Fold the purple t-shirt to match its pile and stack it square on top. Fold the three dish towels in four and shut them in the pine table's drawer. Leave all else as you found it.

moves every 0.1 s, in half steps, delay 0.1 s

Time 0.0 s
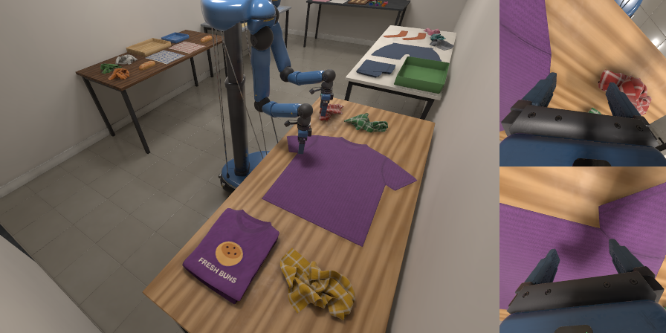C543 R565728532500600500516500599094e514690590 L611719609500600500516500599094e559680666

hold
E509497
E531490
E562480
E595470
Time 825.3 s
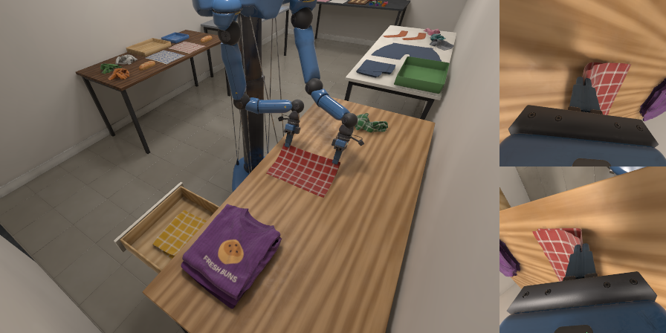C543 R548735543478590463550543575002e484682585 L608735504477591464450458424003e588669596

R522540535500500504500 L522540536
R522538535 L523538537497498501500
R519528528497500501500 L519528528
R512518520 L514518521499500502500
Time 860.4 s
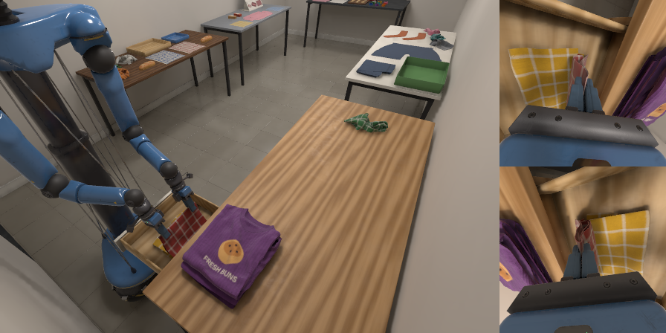C543 R398749408538590479425544550007e297681427 L421749443534590473576457451007e347682516

R470530520499500498500 L468530521
R470532520499500498500 L470532520499500498500
R472534519499500498500 L472534519
R473534518 L472536519499500498500
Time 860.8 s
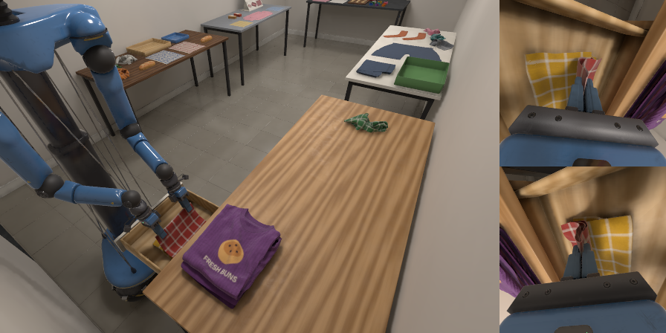C543 R392755411539589478426545550007e292682428 L416755447536589473575455451007e343682520

R473538518 L473536518
R475538516 L476538518
R475538516 L477538515
R477538515501500502500 L477538515501500502500
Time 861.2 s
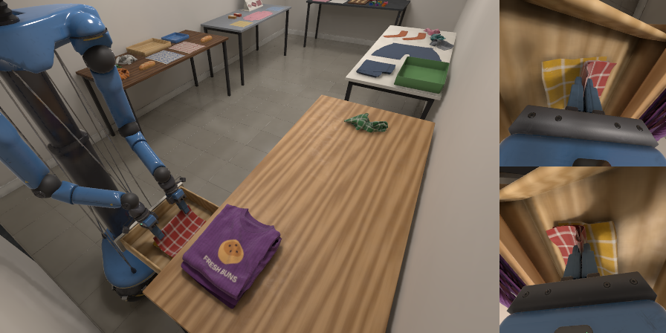C543 R385764416540589478426545550007e288682428 L409764452536589472575454451007e340682524

R482530512 L482530512
R488520508501500502500 L488520508501500502500
R495510503 L493510504
hold
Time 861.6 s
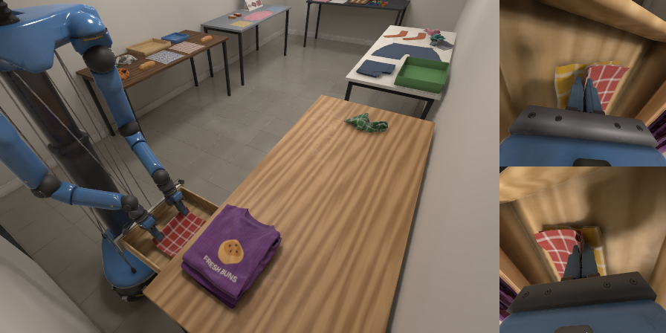C543 R383769418538590478425544550007e288682428 L406769453535590473575456451007e340682525

hold
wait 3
L503500501
R501500502
hold
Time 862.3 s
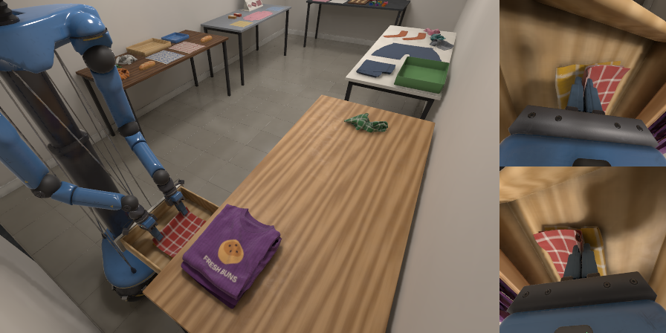C543 R383769418538590479425544550007e288682428 L406769454535590473575456451007e340682524

L500498500
hold
hold
R500500500500500500507 L498500501500500500507
hold
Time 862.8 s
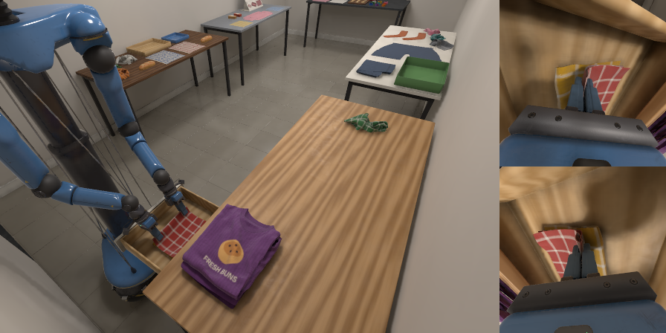C543 R383769418538590479425544550007e288682428 L406769454535590473575456451007e340682524

hold
hold
hold
hold
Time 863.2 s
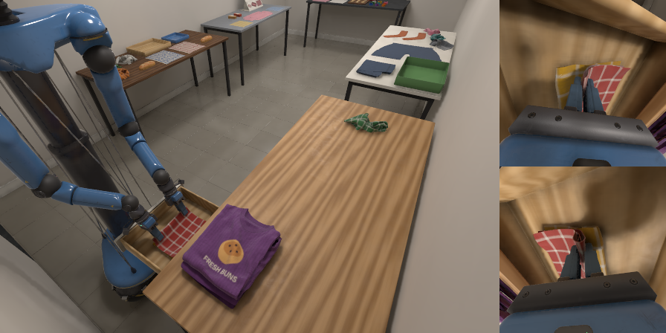C543 R383769418538590479425544550014e288682428 L406769454535590473575456451014e339682525

R500498500500500500508 L500500500500500500508
hold
R499500498500500500506 L500498500500500500506
hold
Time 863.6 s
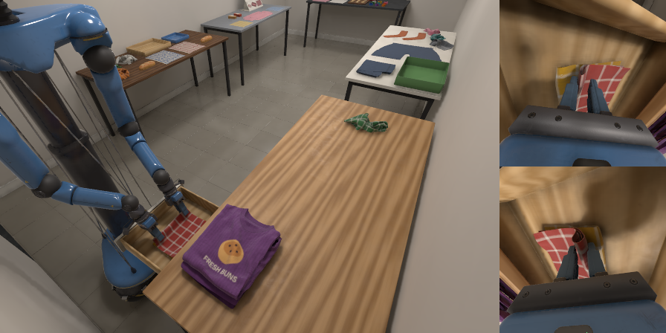C543 R383769418538590479425544550027e288682428 L406769454535590473575456451028e339682525

L500500500
hold
hold
R499498503502500503500 L498498501503500505500
R498496504505500508503 L497498502505500508503
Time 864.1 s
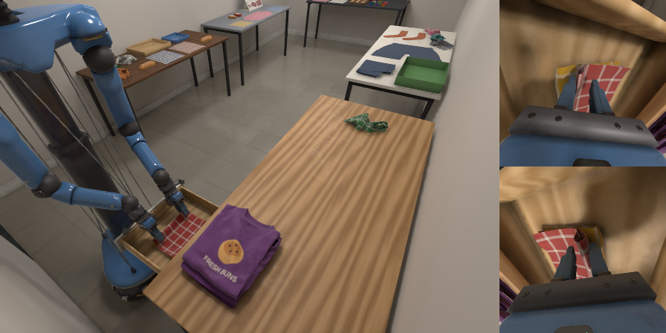C543 R383769418538590479425544550028e288682428 L406769454535590473575456451028e340682525

R496496505508500512500 L496496505508500512500
R492496505509500513504 L493496507509500513504
R488496508510498515500 L490496507510500515500
R487496509510498515500 L488498508510500515505
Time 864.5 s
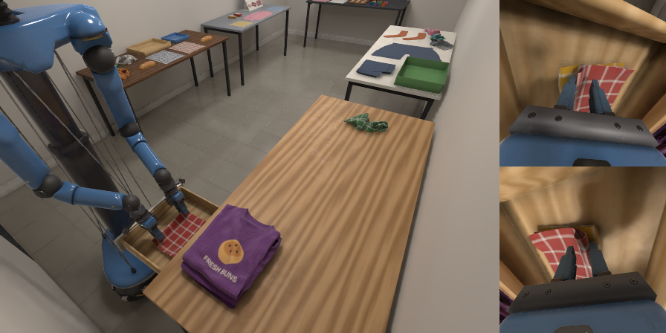C543 R382769419531594483422535552032e290682428 L405769455527594478578465449028e341682523

R483498511509500513500 L485498510510500515500
R480498513509500513500 L480498513509500513500
R478498514509500513500 L478496514509500513500
R479498516509500513503 L477498515509500513500
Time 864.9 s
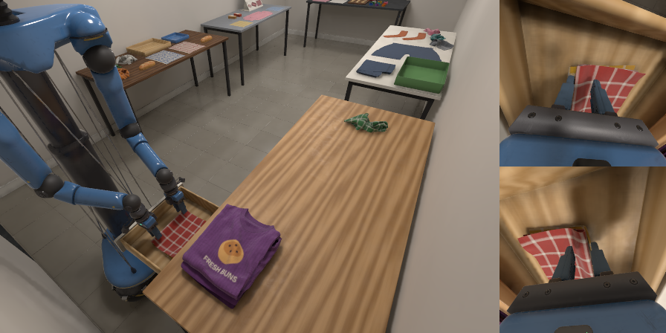C543 R378768421521597491419522554032e291682428 L402768457517597485582478447033e342682521

R481496515508500512500 L480496513507500510500
R482492512505500508504 L482494512505500508503
R482490509504500507500 L483490511504500507500
R485488510503500505500 L485488510503500505500
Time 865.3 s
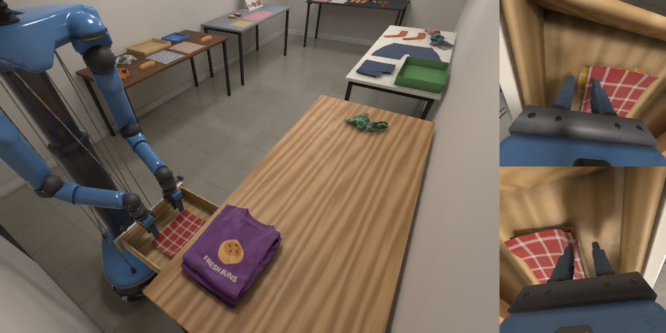C543 R374767424512599496417513555036e291682428 L397767460508599490583488446033e342682521

R488490508502500503500 L488490508503500505500
R492492505 L493492504
R497496502501500502500 L497496502
L498498501
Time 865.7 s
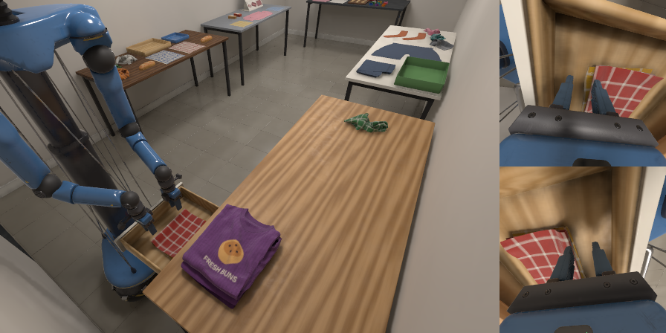C543 R371765426510599498417509555036e289682428 L395765462505600492583491446036e341682523

hold
hold
hold
hold
R496482498499500498500 L502482503499500498500
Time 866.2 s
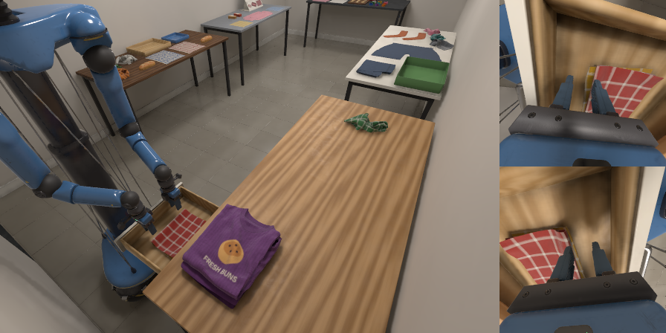C543 R371765426509600498417509555036e289682428 L395765462505600493583492446036e341682523

R494462494496500498503 L503462505499500496503
R492444488494500499500 L503446508501500494500
R490434485493500497505 L504434509500500493505
R488434482493500497500 L508432509499500491500
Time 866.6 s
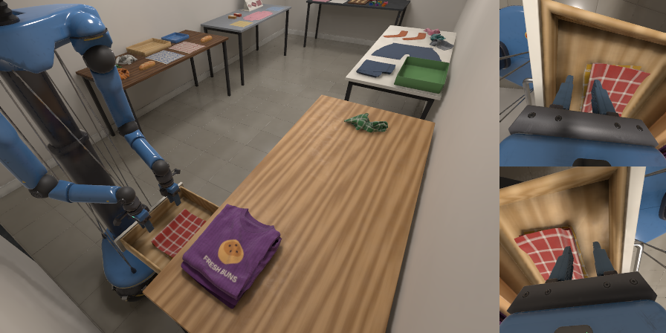C543 R370755424511599495417512555041e286682428 L395755463509599492583489446036e338682525

R487436477495500496500 L510436508497500492500
R489438472494500494500 L512438504496500493500
R489440464494502494504 L512440504497500495504
R490442459496502493500 L514442500498500494500
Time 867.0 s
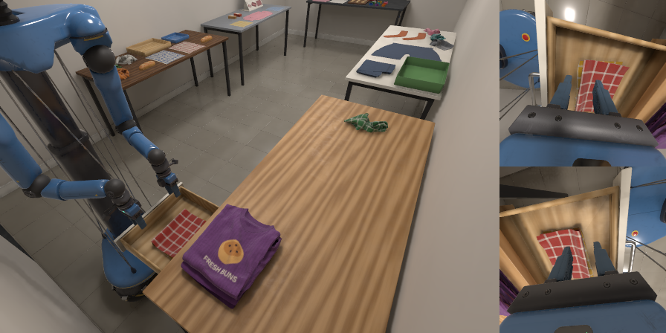C543 R367741418515598491418517554045e279682428 L398741464514598490582482446045e335681529

R488444453496500493500 L518444498497500492500
R489446447494500494500 L521446496496500493500
R490450444494500494503 L523450495496500493503
R490462456497500495500 L518462495497500495500
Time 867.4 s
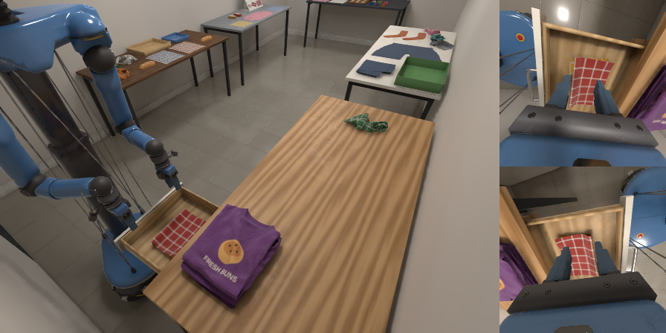C543 R364727406520597487419524553048e275681430 L402727464520597487581476447048e335681528

R494474468498500497500 L512476497498500497500
R498488482 L506488498
hold
R500500500
